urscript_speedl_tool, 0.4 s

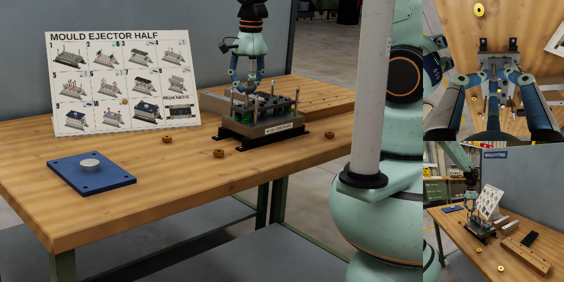R 108 324 1277, 1 100 -1, -14 1 99, 11, tips 0 -13 146, 12 7 146, -12 6 146. Base. Camera 1380, 1 35 94, 100 -4 0

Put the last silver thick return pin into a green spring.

speedl(in_tool([0.001, 0.001, 0.065, -0.01, 0.01, 0.00]), a=5)
rq_move(255)
set_thumb([0.000, 0.000, 0.000])
set_index([0.000, 0.000, 0.000])
set_middle([0.000, 0.000, 0.000])
set_base([0.000, 0.000, 0.000])
